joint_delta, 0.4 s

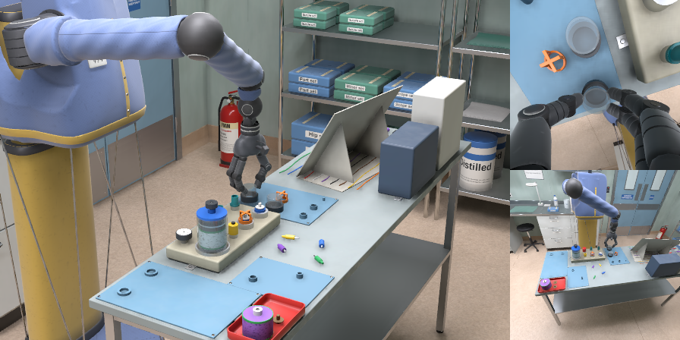R joints 100 -1 -117 109 -61 1 -48, 558 171 21, -1 0 -100, -41 -91 0, 39, tips 0 -31 176, 15 30 178, -15 31 178. Torso joints 793. Base. Camera 1767 -1875 1052, -46 80 -38, 87 50 0

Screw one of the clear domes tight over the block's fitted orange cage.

R570558487540521546260485t500522493i500485496m500483495 B500500500
